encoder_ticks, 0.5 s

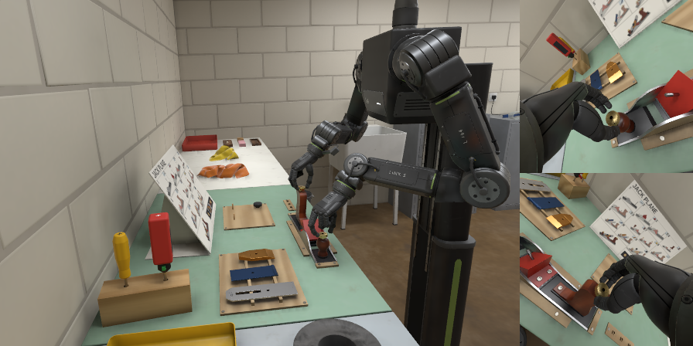R joints -2 44 -49 137 -3 -76 51, 318 -119 991, 0 0 -100, 98 22 0, 24, tips 13 21 104, 20 58 105, 5 57 106, -8 36 47, -18 35 43. L joints -30 12 -31 128 -37 -74 56, 280 123 934, 0 0 -100, -93 -36 0, 32, tips 12 -17 105, 20 -62 105, 5 -61 105, -8 -34 56, -18 -33 50. Torso joints 924. Base. Camera 420 1017 1357, 4 -96 -27, -100 -3 -3
2029,2543,1487,3607,2014,1187,2633,24,13,21,104,20,58,105,5,57,106,-8,36,47,-18,35,43,1703,2185,1690,3501,1631,1208,2689,32,12,-17,105,20,-62,105,5,-61,105,-8,-34,56,-18,-33,50,924,0,0,2048

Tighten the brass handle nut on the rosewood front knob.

2319,2725,1321,3505,2630,1522,1943,32,13,17,104,20,61,105,6,62,105,-8,34,52,-18,33,48,1700,2168,1693,3485,1609,1208,2710,20,12,-23,105,20,-56,105,5,-56,105,-8,-34,56,-17,-33,49,924,0,0,2048
